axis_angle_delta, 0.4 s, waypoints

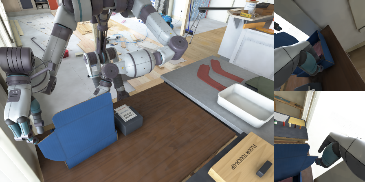R 652 -581 280, 18 4 -98, 84 -53 13, 12, tips 21 35 154, 23 81 155, 8 54 93. L 483 -299 63, 24 5 -97, -20 98 0, 0, tips 21 -42 153, 25 -67 155, 9 -56 79. Base. Camera 1116 -518 736, -63 47 -61, 58 82 3

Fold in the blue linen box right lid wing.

right position: 0.6 -0.1 -0.1; rotation: 0.75 -0.10 -0.65 0.4; gripper: 1.2; thumb: 0.0 0.0 0.0; index: 0.0 0.0 0.0; middle: 0.0 0.0 0.0
left position: 0.0 0.1 -0.5; rotation: 0.65 0.74 0.18 0.2; thumb: 0.4 -0.9 -0.2; index: 0.2 1.0 -0.3; middle: 0.0 0.0 0.0
base: -0.1 0.0 0.0
